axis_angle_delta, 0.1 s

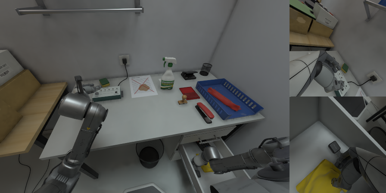R 292 -509 343, 9 -56 -82, 2 83 -56, 38, tips 14 24 134, 25 77 135, 6 78 136, -11 78 132. L 627 152 948, 78 -51 -37, -46 -86 21, 34, tips 14 -26 135, 25 -76 136, 7 -76 135, -11 -76 132. Base. Head -11 43. Camera 135 -18 1296, 72 -14 -68, -20 -98 0

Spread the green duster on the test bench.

right position: -0.1 0.4 1.5; rotation: 0.96 0.27 0.00 1.3; gripper: 3.7; thumb: 0.0 0.0 0.0; index: 0.0 0.0 0.0; middle: 0.0 0.0 0.0; ring: 0.0 0.1 0.0
left position: 0.0 0.0 0.0; rotation: -0.99 0.15 0.01 0.1; gripper: 3.4; thumb: 0.0 0.0 0.0; middle: 0.0 0.0 0.0; ring: 0.0 0.0 0.0
base: 0.0 0.0 0.0
